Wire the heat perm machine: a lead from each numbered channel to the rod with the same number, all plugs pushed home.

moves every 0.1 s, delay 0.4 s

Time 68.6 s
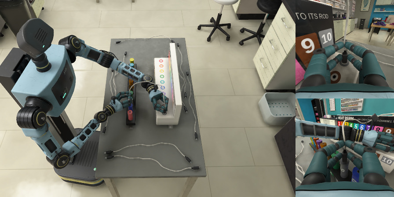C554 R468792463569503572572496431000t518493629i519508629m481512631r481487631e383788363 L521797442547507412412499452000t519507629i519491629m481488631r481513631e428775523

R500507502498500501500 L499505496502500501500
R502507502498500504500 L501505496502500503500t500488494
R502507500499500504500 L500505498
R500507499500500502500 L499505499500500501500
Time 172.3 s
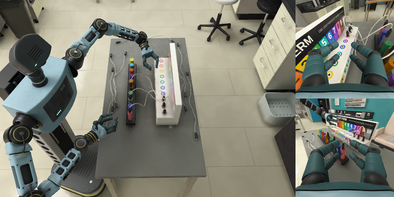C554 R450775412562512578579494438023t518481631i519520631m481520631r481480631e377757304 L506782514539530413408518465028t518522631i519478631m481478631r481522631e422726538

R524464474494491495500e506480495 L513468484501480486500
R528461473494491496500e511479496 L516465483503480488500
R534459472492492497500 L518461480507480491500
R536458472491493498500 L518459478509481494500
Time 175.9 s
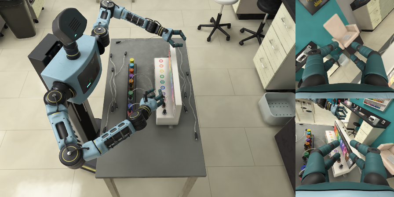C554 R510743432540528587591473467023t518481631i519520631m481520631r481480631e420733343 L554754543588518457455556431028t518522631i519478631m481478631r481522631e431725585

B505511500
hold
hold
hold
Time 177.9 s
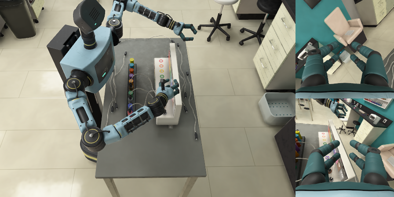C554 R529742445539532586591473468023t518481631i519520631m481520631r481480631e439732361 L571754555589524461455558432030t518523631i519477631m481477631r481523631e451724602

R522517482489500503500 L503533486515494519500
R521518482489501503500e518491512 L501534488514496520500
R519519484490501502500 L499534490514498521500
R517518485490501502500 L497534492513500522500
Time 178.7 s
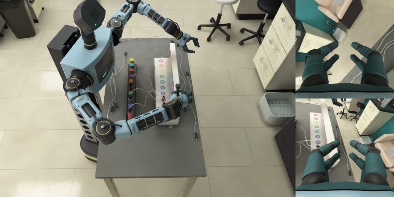C554 R545751433536554576593473475023t518481631i519520631m481520631r481480631e451727368 L574774546574566487440557444030t518523631i519477631m481477631r481523631e471724598

R511517487492500501500 L493528495508507523500
R511517488492501501500 L493528495507508523500
R510516488493501501500 L493527495506508523500
R510516489493501501500 L494527495506509522500
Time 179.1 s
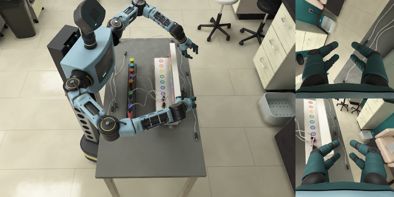C554 R550758429535562570593472477023t518481631i519520631m481520631r481480631e455726371 L573785544555584494424546454030t518523631i519477631m481477631r481523631e481727594

R509516489493501501500 L494527495506508522500
R509516489493501501500 L494527495506508522500
R507514490494501501500 L494529494506506520500e527510469
R506512492495501501500 L495530492505505516500e525510469
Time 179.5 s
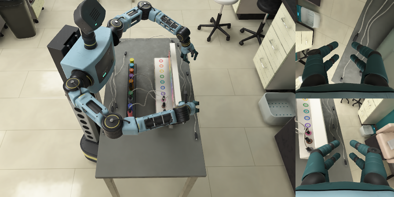C554 R554763425535568565594472479023t518481631i519520631m481520631r481480631e458727375 L570795543530595497411527464030t518523631i519477631m481477631r481523631e489730588

R503507495 L497528492504504511500
R501504497497500500500 L498524493
L498516495
R499500499499500500500
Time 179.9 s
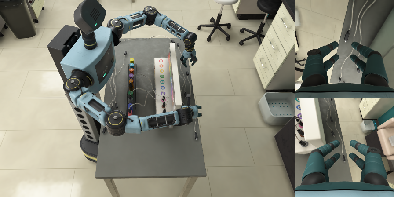C554 R557769421534573559594472481023t518481631i519520631m481520631r481480631e461727378 L568805542506600502404507474030t518523631i519477631m481477631r481523631e498733579

hold
hold
hold
L502506496500503500500
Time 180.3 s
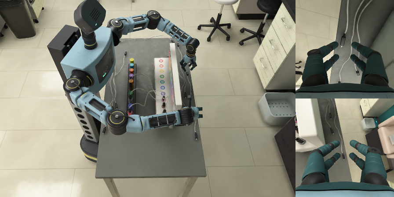C554 R558771420534575557594472481023t518481631i519520631m481520631r481480631e463727379 L568813540499600504403500476030t518523631i519477631m481477631r481523631e503736572

L505514492500506500500
L506523486500507500500
L506527484500507500500
L504526485
L502522489
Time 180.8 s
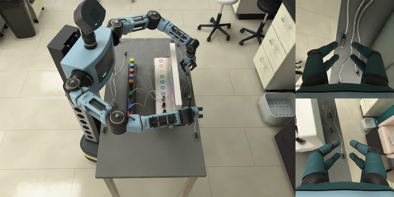C554 R558771420534575557594472481023t518481631i519520631m481520631r481480631e463727380 L568814539499600504403500477030t518523631i519477631m481477631r481523631e503737572

L500514494
hold
hold
hold
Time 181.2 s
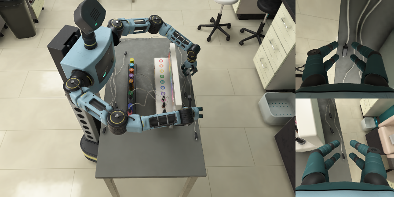C554 R558771420534575557594472481023t518481631i519520631m481520631r481480631e463727380 L570822535499600504401499484030t518523631i519477631m481477631r481523631e506741565

hold
Lt500496500i500505500m500504500r500495500
L499501500
Li500505500m500504500
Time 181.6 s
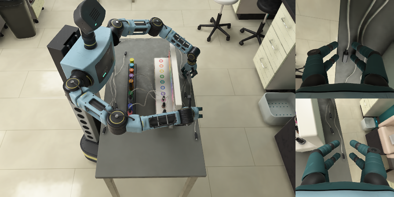C554 R558771420534575557594472481023t518481631i519520631m481520631r481480631e463727380 L571825533499600504401500485029t518523631i519477631m481477631r481523631e507742563

Lt500496500i500505500m500504500r500495500
Lt500496500i500501500m500504500r500496500
Lm500504500r500496500
Lt500496500i500500499m500504500r500495500
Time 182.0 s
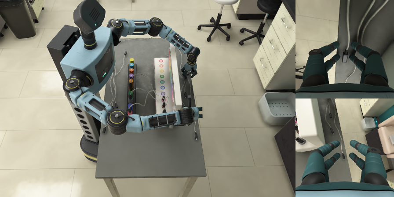C554 R558771420534575557594472481023t518481631i519520631m481520631r481480631e463727380 L571825533499600504401500485024t518521631i519481631m481480631r481519631e507743563

Lt500496500m500504500
Lm500502500r500498500
Lt500497499i500508498m500507498r500493497
Lt500486494i500525490m500524489r500476488
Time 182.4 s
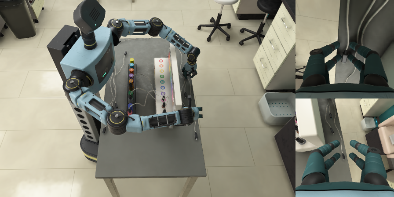C554 R558771420534575557594472481023t518481631i519520631m481520631r481480631e463727380 L571825533499600504401500485021t518518631i519481631m481484631r481515631e507743563

Lt500477488i500537479m500537477r500463476
Lt500476486i500535476m500540471r500460471
Lt500479488i500529479
hold
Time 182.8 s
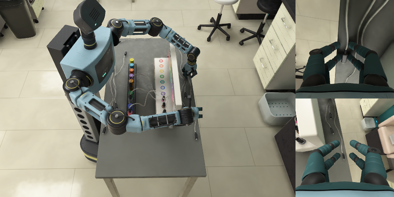C554 R558771420534575557594472481023t518481631i519520631m481520631r481480631e463727380 L571825533499600504401500485014t518515630i519484630m481486631r481513631e507743563

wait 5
R498500500
R499502498497500500500 L498496500
R499505496494501500500 L498492500
R500508493490501500500 L499485499
R501511490486501500500 L499480497
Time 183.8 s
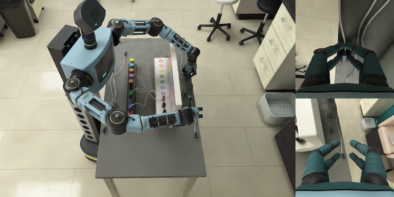C554 R558771420534575557594472481023t518481631i519520631m481520631r481480631e463727380 L571826533499600504401500485000t518509628i519494627m481487631r481511630e507743563

R502515486483501500500 L499474494
R503519484480501500500e508491510 L499471491500501499500
R503521483478501500500e508491513 L497472486502502497500
R503521483476501500500e510490515 L495476481503503494500
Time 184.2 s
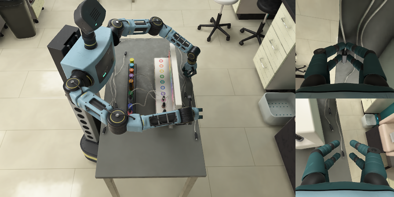C554 R559773419534579551594471483023t518481631i519520631m481520631r481480631e463726380 L571823533499600504401500485000t518509628i519494627m481487631r481511630e507742564

R503521482476501500500 L493481474505505491500
R504520482477502500500 L492487470506506489500e503494497
R503518484479502500500 L493490470506506488500e504494495
R502515486482501500500 L493493473506506489500
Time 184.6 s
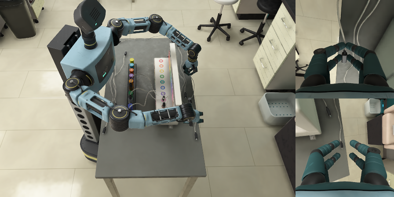C554 R560780413534588532594468489023t518481631i519520631m481520631r481480631e465724382 L571814530501600505401502486000t518509628i519494627m481487631r481511630e507738566

R501512489486501500500 L494495478504505491500
R501509492489501499500 L495496483503504494500
R500505495 L496497489502502496500
R499502497496500500500
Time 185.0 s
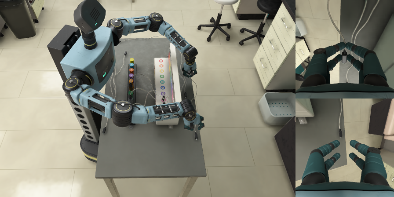C554 R562786407534594508594466496023t518481631i519520631m481520631r481480631e468722387 L569810521514598511401515493000t518509628i519494627m481487631r481511630e507736566

hold
hold
hold
L499499500
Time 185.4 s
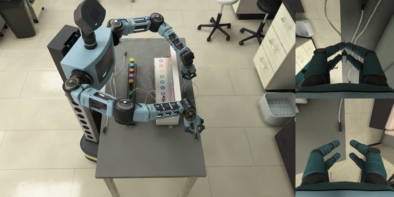C554 R562790404534594497594466499023t518481631i519520631m481520631r481480631e470722390 L568809516522597514402522498000t518509628i519494627m481487631r481511630e508736565

hold
hold
L499499501
hold
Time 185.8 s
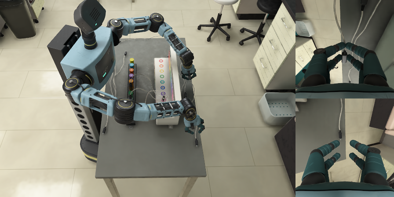C554 R563790404534594496594466499023t518481631i519520631m481520631r481480631e470722391 L568809516522597514403522498000t518509628i519494627m481487631r481511630e508736565

hold
hold
hold
L499499499
R497500499 L499499498500501500500 B500499502
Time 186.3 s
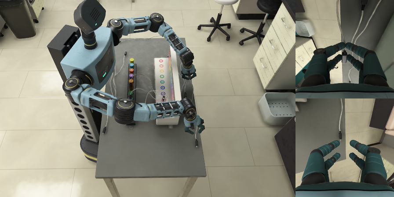C554 R563790404534594496594466499023t518481631i519520631m481520631r481480631e470722391 L568809516522597514403522498000t518509628i519494627m481487631r481511630e508736565

R496500498500501499500 L500499497 B501499503
R494500496 L500499496 B501498505
R494499494500502500500 L501499494500502500500 B501497507
R492499493500502500500 L501499492 B501496509
R491499491500503500500 L501499491500503499500 B502496510
R490500491500503500500 L501499490500503499500 B502496511
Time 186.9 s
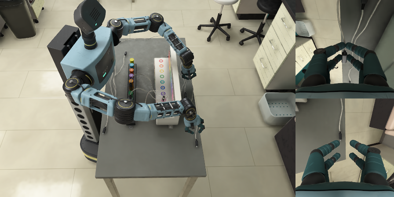C554 R563790404534594496594466500023t518481631i519520631m481520631r481480631e470721390 L568809516522597514403522498000t518509628i519494627m481487631r481511630e508736565

R489500489500503500500 L502499489500503500500 B502495513
R488499489500504500500 L502499488500504500500 B502494515
R486499487501504500500 L503499486500504500500 B502494516
R485499486501504500500 L503499485500504499500 B503494517
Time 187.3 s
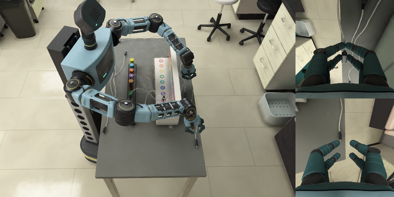C554 R563790404534594496594466500023t518481631i519520631m481520631r481480631e471721387 L568809516522597514403522498000t518509628i519494627m481487631r481511630e506736564

R485499485500505500500 L504499484500505500500 B503493518
R485499484500505500500 L504499483500505500500 B503492520
R484500483500505500500 L504499482500505500500 B503492521
R482500482500506500500e489494485 L504499481500506499500 B504491521
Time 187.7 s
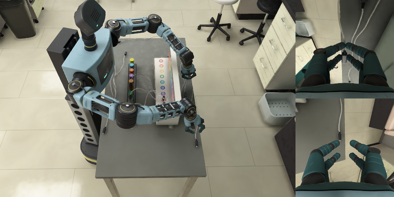C554 R563790405534594496594466500023t518481631i519520631m481520631r481480631e473719383 L568809517522597514403522498000t518509628i519494627m481487631r481511630e504736563

R481500482500506501500e489492486 L504499481500506499500 B504491522
R481499482500506501500 L505499480500506499500 B504491523
R481499482500506501500 L505499479500506500500 B504491524
R481499481500506500500 L505499480500506500500 B504491524
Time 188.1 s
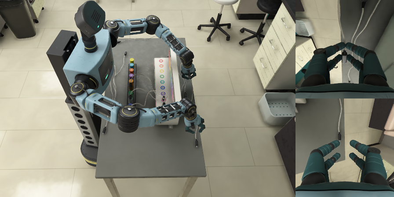C554 R563790405535594497594465500023t518481631i519520631m481520631r481480631e475718378 L568809517521597515403522497000t518509628i519494627m481487631r481511630e502737561

R480500480500506500500 L505499479500506500500 B504491524
R480500480500506500500 L505499479500507500500 B504490524
R480499480500507500500 L505499479500507500500e509498482 B504490525
R480500480500507501500 L505499478500507499500 B504490525
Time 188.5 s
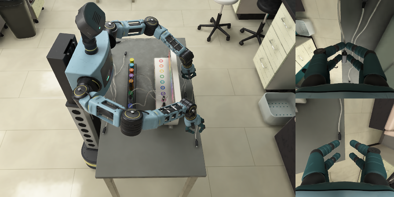C554 R563790405534594497594466500023t518481631i519520631m481520631r481480631e479715372 L568809517522596515403523497000t518509628i519494627m481487631r481511630e499738558

R481499480500507501500 L505499479500506499500 B504491524
R481499481500506500500 L505499479500506499500 B504491524
R481499482500506500500 L505499479500506500500 B503491524
R481499482500506500500 L505499480500506500500 B503491524
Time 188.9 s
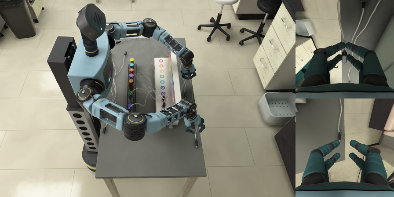C554 R563790405535594497594465501023t518481631i519520631m481520631r481480631e483714366 L568809517522597515403522497000t518509628i519494627m481487631r481511630e496738555

R481500482500506500500 L504499480500506500500 B504491523
R482500482500506500500e489497488 L504499481500506500500 B504491522
R484500483500506501500 L505500482500506500500 B503492520
R484499484500505501500 L504500483500506500500 B503492520
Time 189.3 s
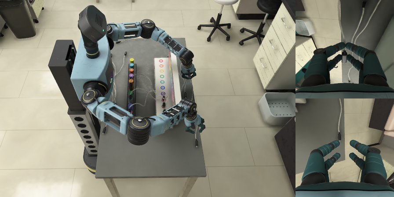C554 R563790405535594497594465500023t518481631i519520631m481520631r481480631e487713361 L568809517522596515403523497000t518509628i519494627m481487631r481511630e494738551

R483499485499505500500 L503499484499505499500 B503493519
R485499486499505500500 L503499485499505499500 B503493518
R486499487500505500500 L503499486500504500500 B503494516
R487500488500504500500 L503499487500504500500 B503494515
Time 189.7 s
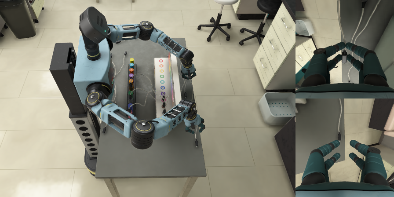C554 R563790405535594497594465500023t518481631i519520631m481520631r481480631e491712357 L568809517522596515403522497000t518509628i519494627m481487631r481511630e492738548

R488500489500504500500 L503499488500503500500 B502495514
R490499490500503500500 L502499489500503500500 B502495512
R490499492500503500500 L501499491500503500500 B502496511
R492499493 L501499492500503499500 B501496509
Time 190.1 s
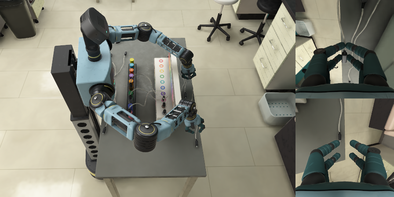C554 R563790405535594496594465500023t518481631i519520631m481520631r481480631e494713354 L568809517522596514403523498000t518509628i519494627m481487631r481511630e490739545

R493499494500502500500 L501500493 B501497507
R494499495500502500500 L501499495500502500500 B501498506
R495499496 L500499497 B501498504
B500499502
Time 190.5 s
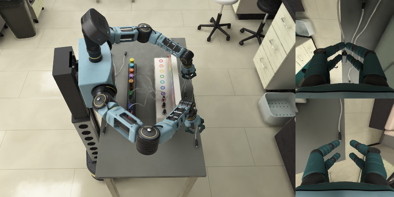C554 R563790405535594497594465500023t518481631i519520631m481520631r481480631e496713352 L568809517522597515403522497000t518509628i519494627m481487631r481511630e489739543

L499499499
hold
hold
hold
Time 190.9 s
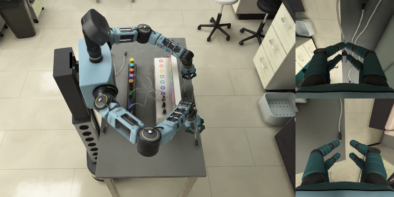C554 R563790404535594497594465499023t518481631i519520631m481520631r481480631e497714350 L568809516522597515403522498000t518509628i519494627m481487631r481511630e489739542

R502504499499501502500t500497500i500502500m500502500r500498500
R505509497497503505500e511506510
R509517494496504509500i500502500m500502500e517510516
R512523491496505513500 L498499500
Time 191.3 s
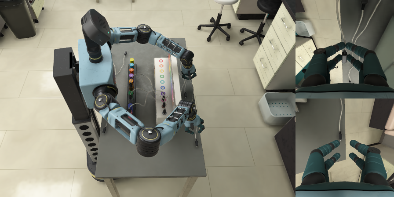C554 R562790404534594497594465499023t518481631i519520631m481520631r481480631e496714350 L568809516522597515403522498000t518509628i519494628m481487631r481511630e489739541

R514529486498504517500
R514533483500503519500
R511535485502502518500 L498498500
R508535490504500515500
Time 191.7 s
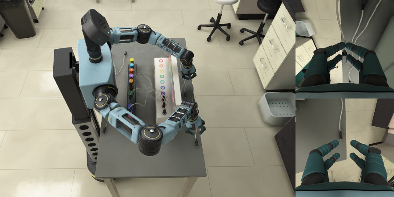C554 R564792403530595494595470498027t518478631i519521631m481521631r481479631e499715352 L568809516522597515403522498000t518509628i519494628m481487631r481511630e489739541

R504531497504500510500
R501526501
R500516503502500502500
R499508502
